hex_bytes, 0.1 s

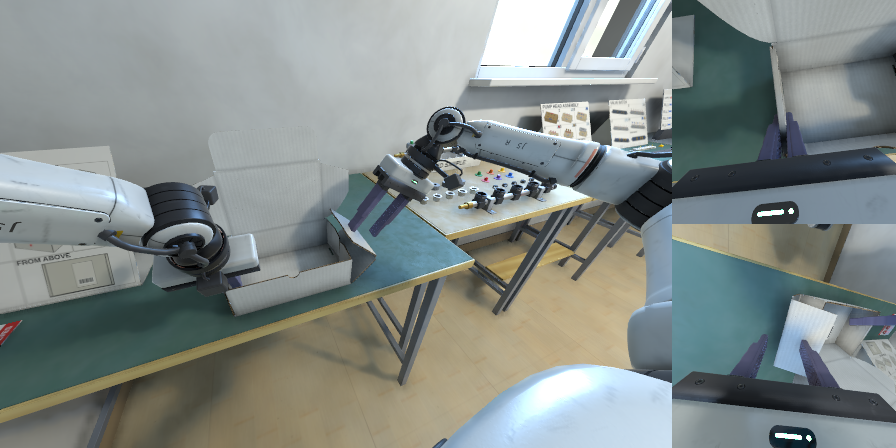R 68 298 440, -53 85 -1, -78 -49 -39, 60. L -207 354 307, -16 89 43, 94 0 34, 9. Base. Head -32 33. Camera 384, 0 55 84, 100 0 0

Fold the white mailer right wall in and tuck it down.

7F98918378008008008BD800800800800800800FFF800800800800800
